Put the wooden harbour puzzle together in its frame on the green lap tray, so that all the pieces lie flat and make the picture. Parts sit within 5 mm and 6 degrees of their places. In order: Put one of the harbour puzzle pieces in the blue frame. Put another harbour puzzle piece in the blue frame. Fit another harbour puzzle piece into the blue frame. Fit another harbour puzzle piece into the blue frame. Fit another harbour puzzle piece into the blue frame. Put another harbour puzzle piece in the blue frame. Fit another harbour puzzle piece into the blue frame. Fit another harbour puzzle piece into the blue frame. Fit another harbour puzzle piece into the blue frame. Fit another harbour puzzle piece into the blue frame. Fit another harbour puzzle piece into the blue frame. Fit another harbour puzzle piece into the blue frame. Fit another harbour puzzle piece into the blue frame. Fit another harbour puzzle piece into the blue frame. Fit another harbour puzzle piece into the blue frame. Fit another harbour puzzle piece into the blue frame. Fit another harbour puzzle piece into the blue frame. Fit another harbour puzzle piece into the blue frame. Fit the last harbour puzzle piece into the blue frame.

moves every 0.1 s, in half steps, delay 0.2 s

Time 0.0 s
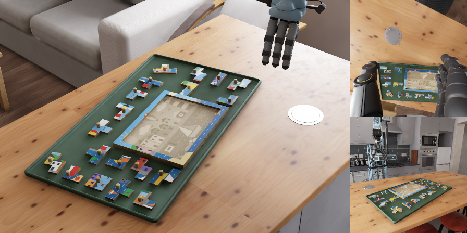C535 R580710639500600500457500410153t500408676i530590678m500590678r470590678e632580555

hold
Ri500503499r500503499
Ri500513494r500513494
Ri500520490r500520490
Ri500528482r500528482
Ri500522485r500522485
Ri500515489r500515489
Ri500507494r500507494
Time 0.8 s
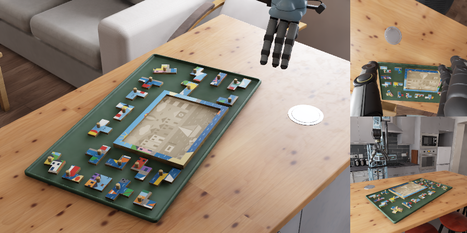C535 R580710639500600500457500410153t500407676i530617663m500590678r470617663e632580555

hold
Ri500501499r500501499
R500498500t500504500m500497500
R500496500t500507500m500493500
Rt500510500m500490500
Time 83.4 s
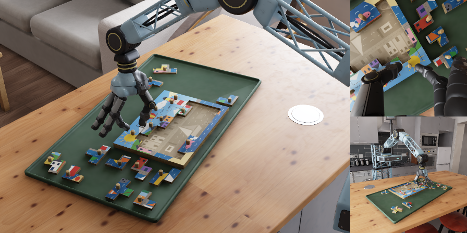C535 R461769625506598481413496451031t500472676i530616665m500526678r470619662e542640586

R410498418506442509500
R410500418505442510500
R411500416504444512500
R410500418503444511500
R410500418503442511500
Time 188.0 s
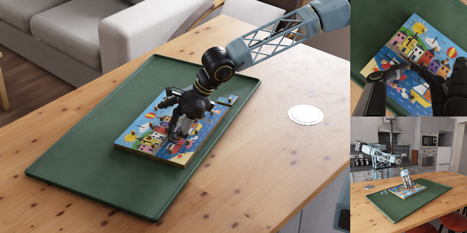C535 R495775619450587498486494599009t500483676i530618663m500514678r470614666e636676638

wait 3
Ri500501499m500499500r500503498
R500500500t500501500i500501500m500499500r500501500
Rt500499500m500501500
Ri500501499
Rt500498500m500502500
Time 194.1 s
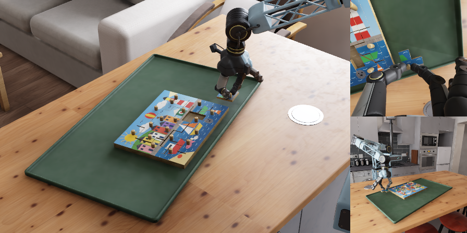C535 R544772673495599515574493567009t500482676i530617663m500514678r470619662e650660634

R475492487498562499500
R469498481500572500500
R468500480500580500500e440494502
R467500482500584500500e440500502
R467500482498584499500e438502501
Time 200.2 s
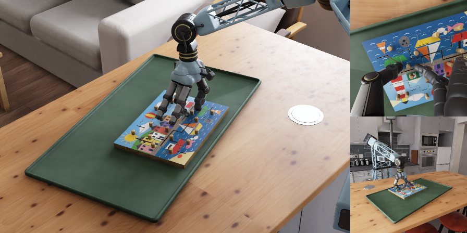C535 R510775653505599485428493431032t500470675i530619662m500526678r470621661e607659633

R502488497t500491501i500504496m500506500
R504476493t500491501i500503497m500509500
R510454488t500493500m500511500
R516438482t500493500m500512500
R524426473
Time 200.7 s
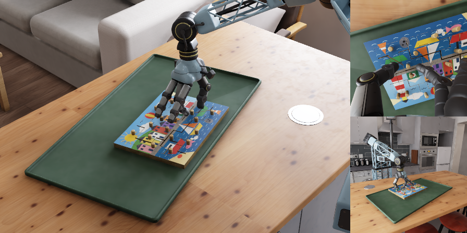C535 R511773653505599485428494431047t500461676i530624658m500531678r470624657e608657632

R530424464e542442489
R534428460e545446488
R533436462
R531450465
R525460471
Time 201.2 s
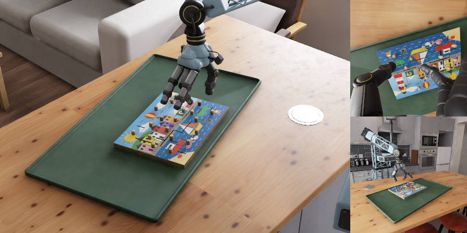C535 R517755645505599486428494431065t500455676i530625657m500543678r470624657e618643630

R519474477
R513484487
hold
R501498498
hold
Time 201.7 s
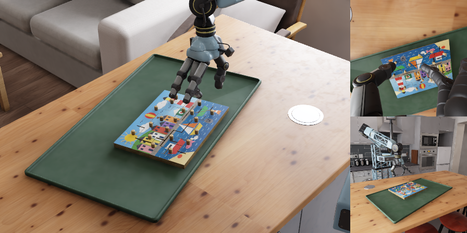C535 R523745638505599485428493431065t500455676i530625657m500543678r470624657e624633627

hold
hold
hold
hold
hold
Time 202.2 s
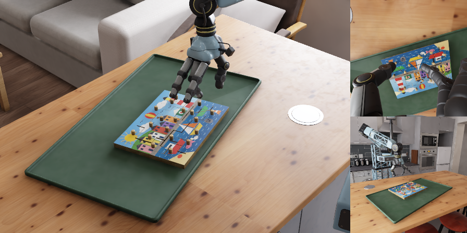C535 R524745638505599485428493431065t500455676i530625657m500543678r470624657e625633626

hold
hold
hold
hold
hold
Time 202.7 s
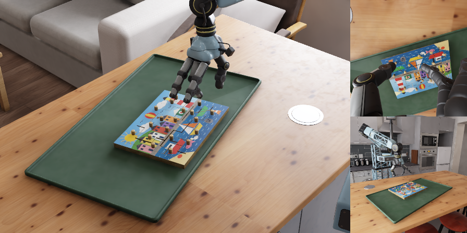C535 R524745638505599485428493431065t500455676i530625657m500543678r470624657e625633627

done
